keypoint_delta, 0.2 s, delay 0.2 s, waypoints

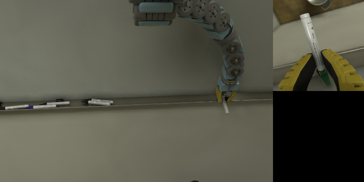R 398 1021 1393, -2 97 23, -100 0 -8, 12. Base. Camera 1041, 0 57 82, 100 0 0

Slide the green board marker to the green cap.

R497505536502506455510506457 B500500500
